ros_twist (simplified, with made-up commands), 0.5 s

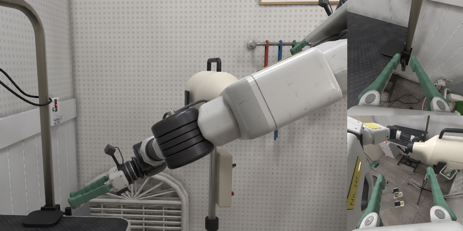R 342 -59 1365, 7 80 -60, 100 -9 0, 124. L 691 621 930, 44 80 -41, 87 -50 -3, 30. Camera -186 997 1321, 75 -65 -15, -65 -76 0

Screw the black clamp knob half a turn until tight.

right_twist: {linear: {x: 0.000, y: 0.001, z: 0.000}, angular: {x: 0.00, y: 0.00, z: 0.00}}
right_gripper: {position: 0.124}
left_twist: {linear: {x: 0.012, y: 0.021, z: -0.032}, angular: {x: 0.00, y: 0.00, z: -0.01}}
left_gripper: {position: 0.025}
